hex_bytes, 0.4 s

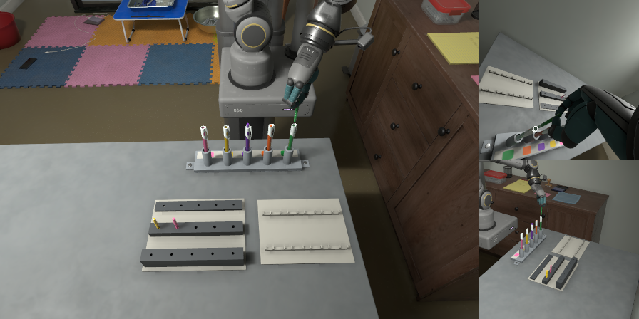R 107 404 455, -6 100 -8, -63 -10 -77, 0, tips 14 30 90, 16 45 92, 6 36 59. Base. Camera 602, -1 79 62, 100 2 0

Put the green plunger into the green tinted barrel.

8057D988F7C481E802FFF800800800800800800800800800800800800
